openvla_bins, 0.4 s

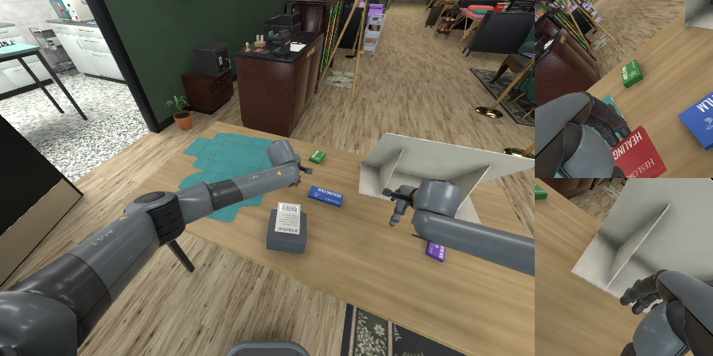R 417 105 645, 1 69 73, 52 -63 58, 87, tips 16 -5 123, 28 98 125, 6 98 125, -17 98 121. L 95 -5 780, 1 68 73, -37 68 -63, 53, tips 17 -9 123, 26 -78 124, 6 -79 125, -15 -76 120. Base. Head 0 46. Camera 629, 0 -70 -72

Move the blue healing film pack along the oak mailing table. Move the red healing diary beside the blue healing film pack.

190 159 97 129 138 138 230 128 128 128 128 128 128 128 128 128 128 128 128 142 154 151 128 132 133 100 127 128 129 128 128 128 128 128 128 128 128 128 128 128 128 128 128
